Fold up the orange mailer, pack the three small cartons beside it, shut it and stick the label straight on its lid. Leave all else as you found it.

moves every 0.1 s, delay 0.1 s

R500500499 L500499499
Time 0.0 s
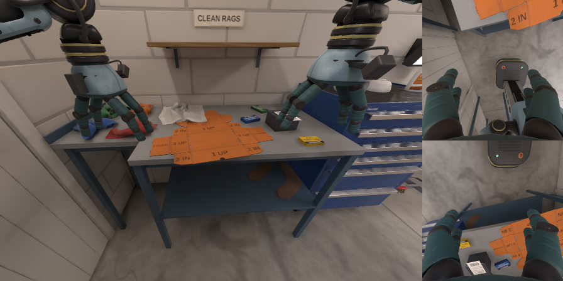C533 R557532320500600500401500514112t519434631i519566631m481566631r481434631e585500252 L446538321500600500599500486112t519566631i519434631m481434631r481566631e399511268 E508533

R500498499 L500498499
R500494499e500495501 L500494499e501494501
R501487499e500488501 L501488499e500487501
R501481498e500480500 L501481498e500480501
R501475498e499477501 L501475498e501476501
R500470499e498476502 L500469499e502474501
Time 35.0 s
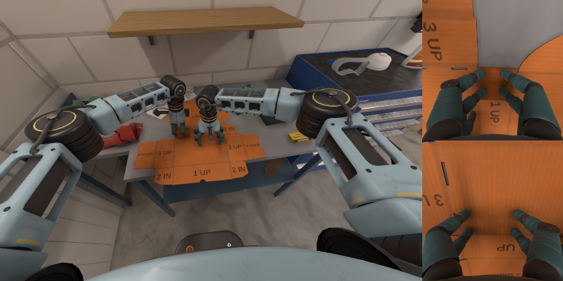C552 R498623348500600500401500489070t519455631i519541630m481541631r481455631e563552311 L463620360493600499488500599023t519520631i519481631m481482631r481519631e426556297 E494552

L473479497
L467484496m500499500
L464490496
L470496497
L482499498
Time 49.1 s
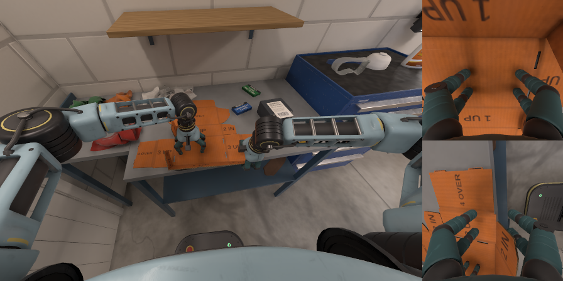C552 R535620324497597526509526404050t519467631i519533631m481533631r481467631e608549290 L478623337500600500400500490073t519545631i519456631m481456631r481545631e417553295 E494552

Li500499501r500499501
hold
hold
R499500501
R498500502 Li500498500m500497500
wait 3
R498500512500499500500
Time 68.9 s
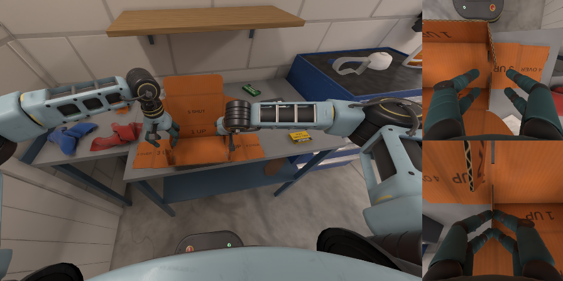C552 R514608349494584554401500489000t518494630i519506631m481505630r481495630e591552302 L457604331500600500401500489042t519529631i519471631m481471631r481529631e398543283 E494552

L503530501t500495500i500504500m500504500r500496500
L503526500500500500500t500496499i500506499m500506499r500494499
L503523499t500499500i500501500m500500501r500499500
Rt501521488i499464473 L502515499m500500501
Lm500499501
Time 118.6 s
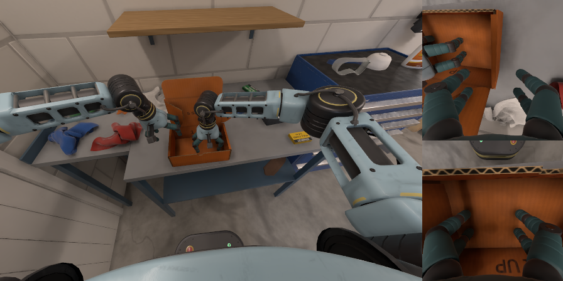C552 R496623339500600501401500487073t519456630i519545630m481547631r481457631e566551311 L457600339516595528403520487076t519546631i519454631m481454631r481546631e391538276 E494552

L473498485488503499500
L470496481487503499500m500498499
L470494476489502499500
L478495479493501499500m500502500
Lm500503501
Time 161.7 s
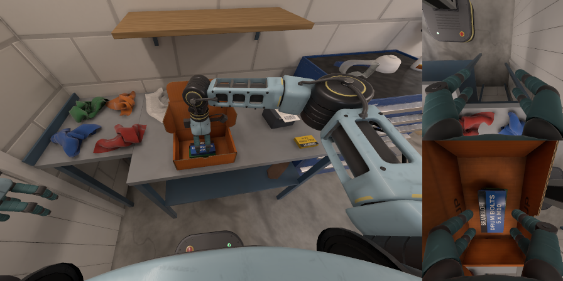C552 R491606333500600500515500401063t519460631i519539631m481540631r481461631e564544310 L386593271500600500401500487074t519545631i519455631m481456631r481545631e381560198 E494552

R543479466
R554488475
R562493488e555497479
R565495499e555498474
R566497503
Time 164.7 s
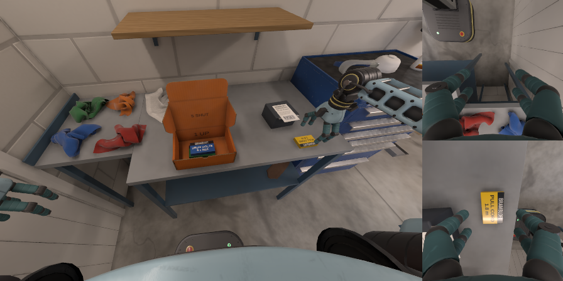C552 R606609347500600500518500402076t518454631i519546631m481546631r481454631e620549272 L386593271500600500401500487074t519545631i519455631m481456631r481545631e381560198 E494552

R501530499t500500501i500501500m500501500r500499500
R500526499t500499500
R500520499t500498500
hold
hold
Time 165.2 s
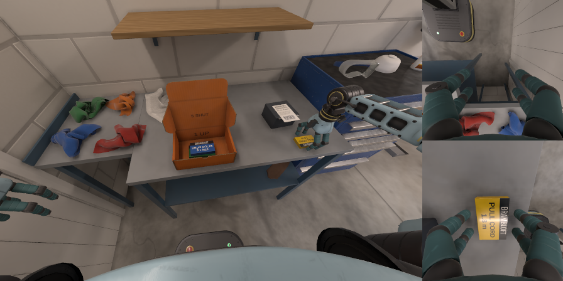C552 R606622347500600500518500402072t518456631i519544631m481544631r481456631e619551273 L386593271500600500401500487074t519545631i519455631m481456631r481545631e381560198 E494552

hold
Rt500505500i500496500m500496500r500504500
hold
Rt500505500
Rt500505500i500496500m500496500r500504500
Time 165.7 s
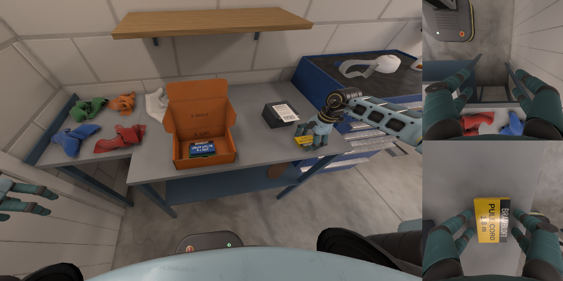C552 R606623347500600500518500402066t518460631i519541631m481542631r481459631e619551273 L386593271500600500401500487074t519545631i519455631m481456631r481545631e381560198 E494552

Rt500505500i500496500m500496500r500504500
Rt500505500i500496500m500496500r500504500
Rt500505500i500495500m500495500r500505500
Rt500505500i500495500m500495500r500505500
Rt500505500i500495500m500495500r500505500
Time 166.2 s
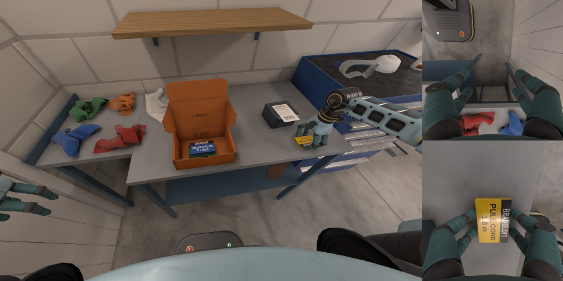C552 R606623347500600500518500402054t519467631i519536632m481536631r481464631e619551273 L386593271500600500401500487074t519545631i519455631m481456631r481545631e381560198 E494552

Rt500500499i500500499m500499500r500505500
Rt500499500r500505500
Rt500504499i500494499m500494499r500505499
Rt500509499i500487499m500488498r500511498
Rt500512498i500482497m500482496r500516496
Rm500483497
Rt500510498i500484497
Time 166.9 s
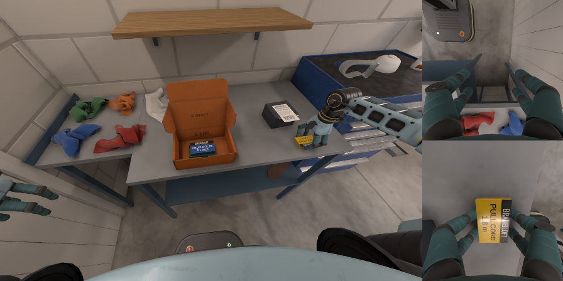C552 R606623347500600500518500402050t519469631i519534631m481534631r481468631e619551273 L386593271500600500401500487074t519545631i519455631m481456631r481545631e381560198 E494552

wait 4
R499500499
hold
hold
hold
R499484499
R496470498
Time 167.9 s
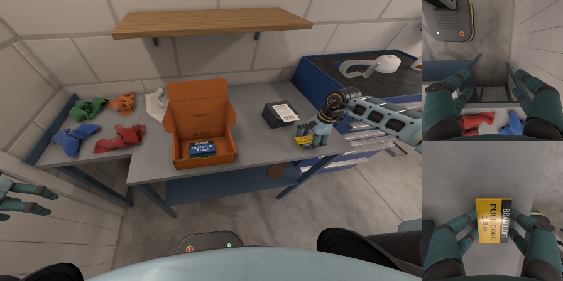C552 R606623347500600500518500402049t519469631i519534631m481534631r481469631e619552274 L386593271500600500401500487074t519545631i519455631m481456631r481545631e381560198 E494552

R483463493
R467466487
R453473482
R445478480
R441480478499501500500e496493506
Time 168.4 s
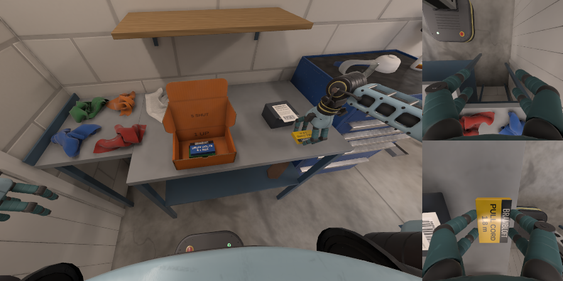C552 R594609343500600501518501402049t519469631i519534631m481534631r481469631e621549271 L386593271500600500401500487074t519545631i519455631m481456631r481545631e381560198 E494552

R440481477e494492511
R440481477e493490513
R440482477e490493518
R439481477499501501500e487492522
R439482478e483491526
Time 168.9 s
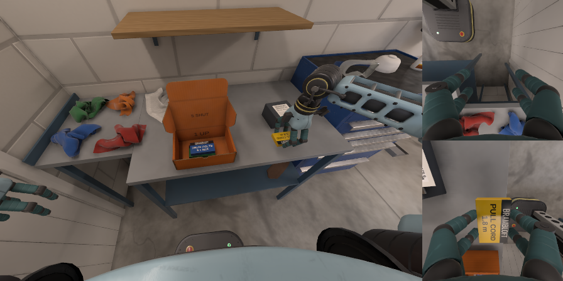C552 R567600333501600501517501401049t519469631i519534631m481534631r481469631e618546275 L386593271500600500401500487074t519545631i519455631m481456631r481545631e381560198 E494552

R438484480e478489530
R438488482e473488533
R436492484
R435496487
R434500489
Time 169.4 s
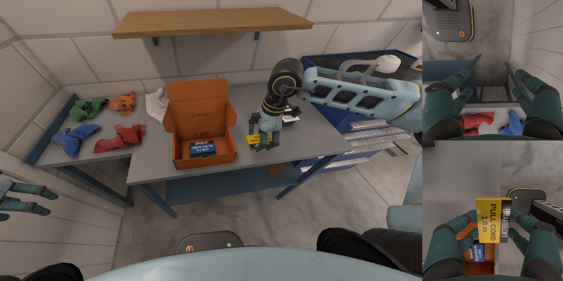C552 R539594325501600500516500401049t519469631i519534631m481534631r481469631e608541289 L386593271500600500401500487074t519545631i519455631m481456631r481545631e381560198 E494552

R434501491
R433502492
R434502493
R439503501
R446504510
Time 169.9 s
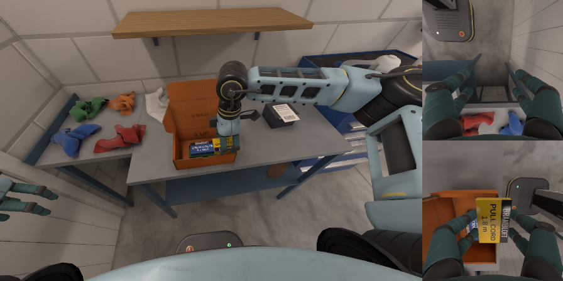C552 R509595322501600500516500401049t519469631i519534631m481534631r481469631e586539304 L386593271500600500401500487074t519545631i519455631m481456631r481545631e381560198 E494552

R456505521e453500512
R466507528
R476515527
R483524522
R491533513
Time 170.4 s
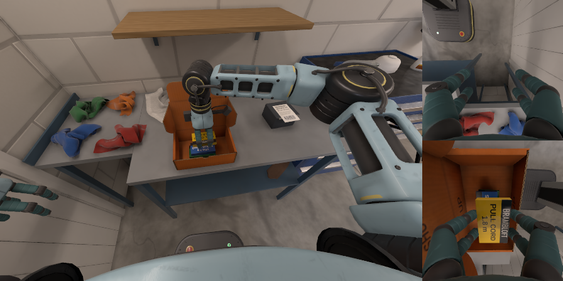C552 R492599332501600499516499401049t519469631i519534631m481534631r481469631e566540310 L386593271500600500401500487074t519545631i519455631m481456631r481545631e381560198 E494552

R496537506
R500533501
R501525499
R501514499
hold
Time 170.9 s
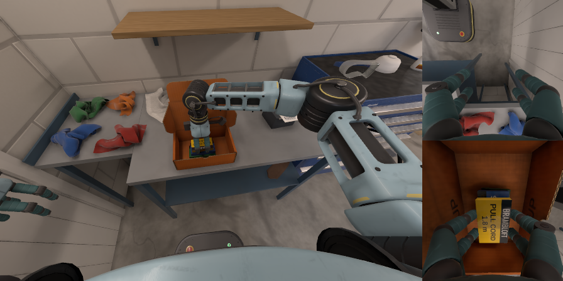C552 R490613334501600499516499401049t519469631i519534631m481534631r481469631e562546311 L386593271500600500401500487074t519545631i519455631m481456631r481545631e381560198 E494552

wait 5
R502499499
hold
hold
hold
Rt500507499i500488498m500488498r500511498
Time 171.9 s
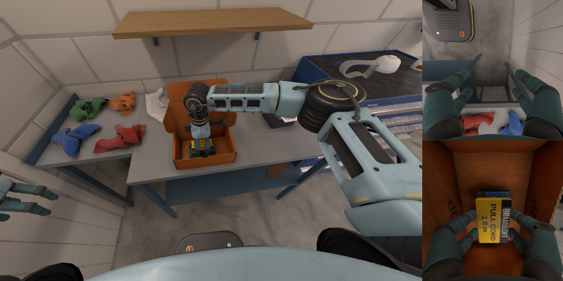C552 R490614334500600500516500401051t519468631i519535631m481535631r481468631e562547311 L386593271500600500401500487074t519545631i519455631m481456631r481545631e381560198 E494552

Rt500502500i500496500m500496500r500504500
Rt500499500i500501500m500501500r500499500
Rt500497500i500503500m500503500r500497500
Rt500495500i500505500m500505500r500495500
Rt500493500i500505500m500505500r500494500
Rt500495500i500503500m500503500
Ri500499500m500501500
R501496499i500499500m500499500r500499500
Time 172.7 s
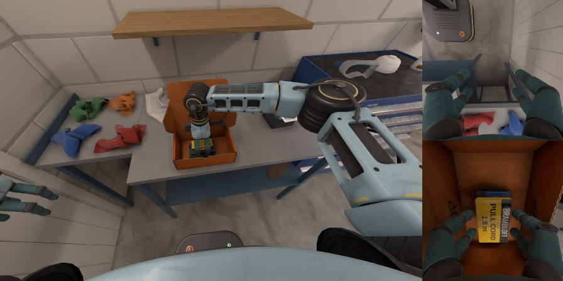C552 R490614334500600500516500401063t519461631i519540631m481540631r481462631e562547311 L386593271500600500401500487074t519545631i519455631m481456631r481545631e381560198 E494552

R501477499
R504458496
R514456482
R526465468
R540478465
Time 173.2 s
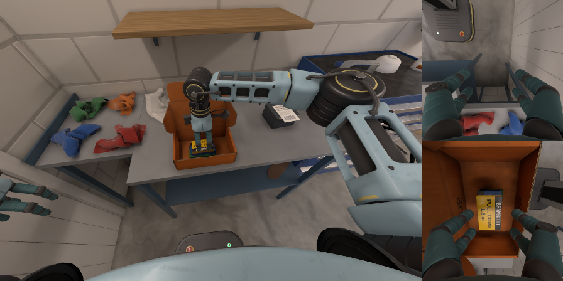C552 R493601331500600500516500401062t519461631i519539631m481539631r481461631e565542310 L386593271500600500401500487074t519545631i519455631m481456631r481545631e381560198 E494552

R551486470
R558492483
R562495495
R564496502
R565497505e550503469
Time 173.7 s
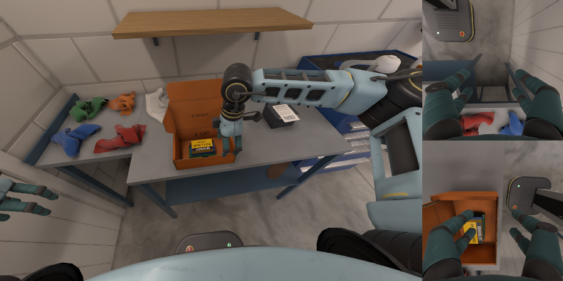C552 R516596323499600501516501401062t519461631i519539631m481539631r481461631e588539303 L386593271500600500401500487074t519545631i519455631m481456631r481545631e381560198 E494552

R565497505e546503466
R565497504e543504463
R565498499
R564499493
R563500487
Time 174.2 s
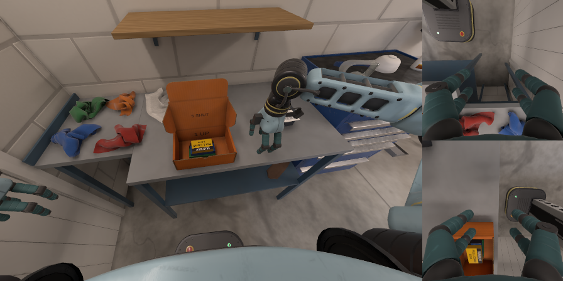C552 R545594324499600500516500401062t519461631i519539631m481539631r481461631e610541287 L386593271500600500401500487074t519545631i519455631m481456631r481545631e381560198 E494552

R559500483
R540500486
R520501492
hold
hold
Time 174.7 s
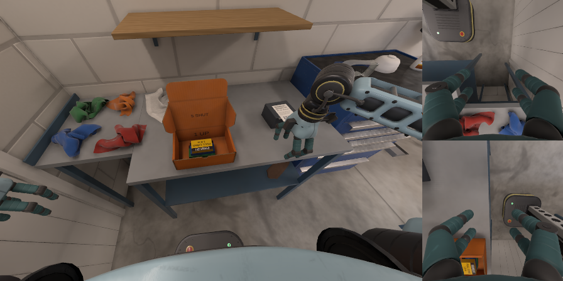C552 R564595320500600500516500401062t519461631i519539631m481539631r481461631e621546270 L386593271500600500401500487074t519545631i519455631m481456631r481545631e380560198 E494552

R500500499
hold
hold
hold
hold
hold
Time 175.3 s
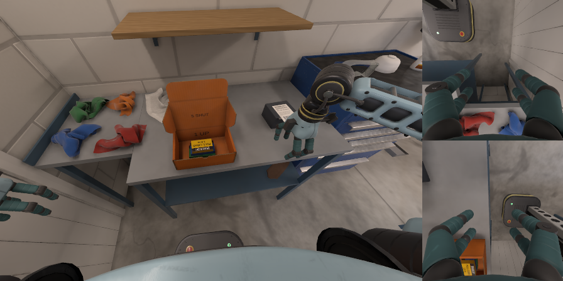C552 R564595319500600500516500401062t519461631i519539631m481539631r481461631e621546270 L386593271500600500401500487074t519545631i519455631m481456631r481545631e381560198 E494552

hold
B502503497
B506513488
B510521480
R496499500 B509521481
B505511491
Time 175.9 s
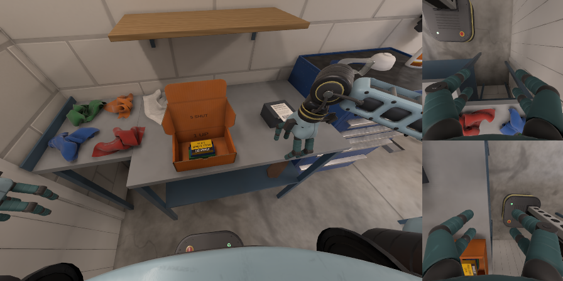C552 R563595320500600500516500401062t519461631i519539631m481539631r481461631e620546270 L385593271499600500401499487074t519545631i519455631m481456631r481545631e379560198 E494552

hold
hold
hold
hold
hold
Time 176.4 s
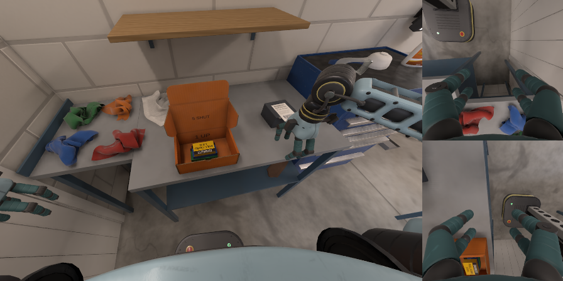C552 R564595319500600500516500401062t519461631i519539631m481539631r481461631e620546270 L386593271499600500401499487074t519545631i519455631m481456631r481545631e380560198 E494552

hold
hold
hold
hold
hold
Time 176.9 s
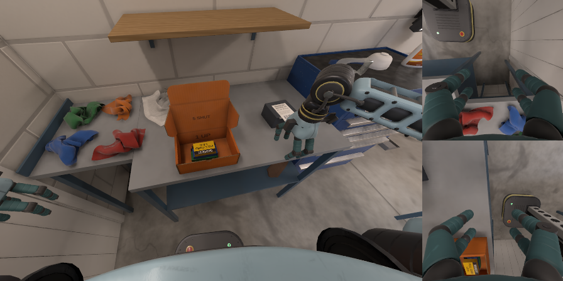C552 R564595319500600500516500401062t519461631i519539631m481539631r481461631e621546270 L386593271500600500401500487074t519545631i519455631m481456631r481545631e381560198 E494552

hold
R482485497t500505500i500495500m500495500r500505500 L513499508502508498500t500499500e496492506
R465470494t500511500i500489500m500489500r500510500 L527499517503516497500e492489514
R453459493500499500500t500503500i500495500m500495500r500505500 L535499524504521496500
R450458495t500503500i500496500m500496500r500504500 L536499526505522495500
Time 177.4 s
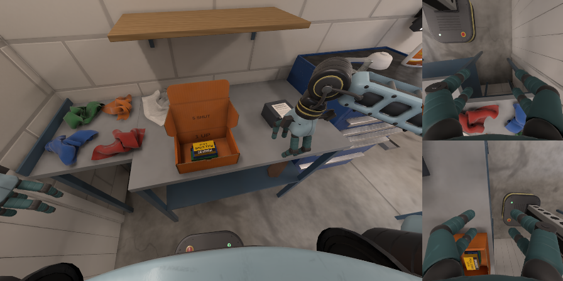C552 R558590319500600500516500401054t519465631i519535631m481535631r481465631e619544274 L390593274501600501400501495074t519545631i519455631m481456631r481545631e379557200 E494552

R450458499t500505500i500495500m500495500r500505500 L537499526505523495500
R451458505500499501500t500511500i500489500m500489500r500511500 L537499526505523495500
R453459514t500502499i500496499m500496499r500504499 L537499526505523495500
R454461521500499501500t500505499i500490498m500490498r500510498 L537499526505523495500
R454462526t500505500i500495500m500495500r500506500 L538499526505523495500
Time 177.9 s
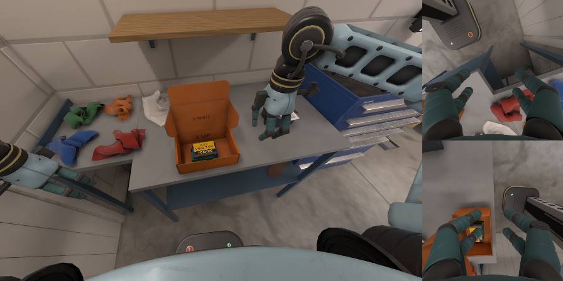C552 R536571320501600500518500402035t519475631i519526631m481525631r481474631e604533291 L407593286509599506405507530073t519544631i519455631m481456631r481545631e374553213 E494552

R455462527t500511500i500490500m500490500r500510500e449475523 L538499526505522495500
R455462527501499501500t500510501i500491501m500491501r500509501e447471516 L538499526505522495500
R456463528t500501499i500496499m500496499r500504499e445469510 L538498526505523494500
R459468534501499501500t500505498i500491497m500491497r500509497e443476508 L537498526505523494500
R464476542t500504500i500496500m500495500r500505500 L537498527505523495500t500501500m500499500
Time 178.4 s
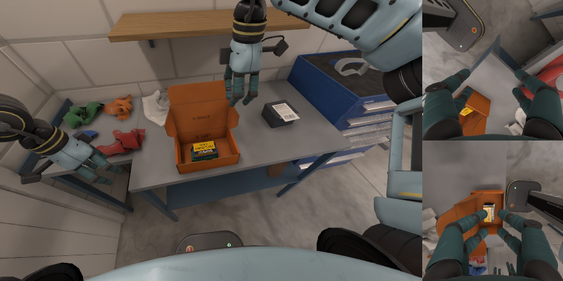C552 R515554332501600499519499402015t519484631i519515631m481515631r481485631e581521300 L424593298519598507422510562073t519544631i519455631m481456631r481545631e372548230 E494552

R473489551501499501500t500502501i500498501m500497501r500503501 L538499527505522495500
R483500555t500502502i500499502m500499502r500501502 L538500526506522495500i500499500r500501500
R492504540t500504501i500497501m500497501r500503501 L536503523507522495500m500499500
Rt500505500i500496500m500496500r500505500 L534505520508522495500t500501500
Rt500506500i500495500m500495500r500505500 L532507518509522496500m500499500r500501500e510496527
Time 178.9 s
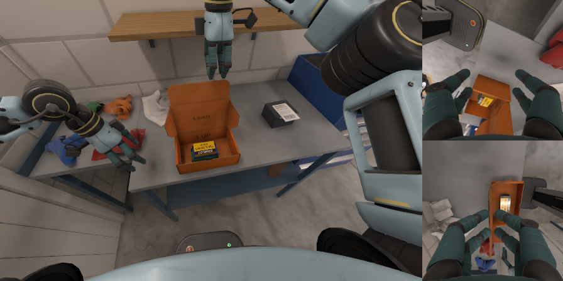C552 R503549353500600498520498402007t518488631i519511631m481510631r481490631e556519303 L440593310529596506450510586074t519545631i519455631m481455631r481545631e376545248 E494552

R503499499502500500500t500506500i500495500m500495500r500504500 L532509517509521496500
Rt500502499i500498499m500497499r500503499 L531513517508517496500
Rt500506497i500492496m500491496r500510496 L530517515506512497500
Rt500505498i500492497 L529522512504507498500
R501500499t500504498i500494498m500493497r500507497 L527523507
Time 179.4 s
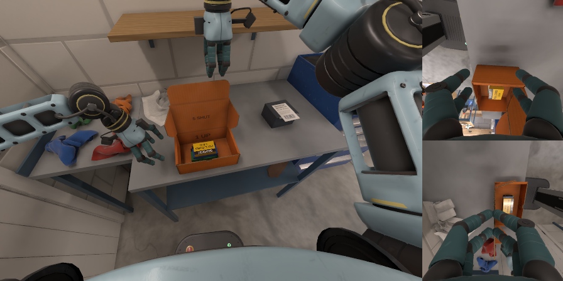C552 R503549354500600500520500402000t518494631i519507631m481506631r481494631e555519303 L454598319536593507477502597075t519546631i519454631m481455631r481546631e380544261 E494552

Rt500503499 L520521504
Rm500494498 L512517501
Ri500495498 L507513500
L504512500
Rr500506498 L504512500
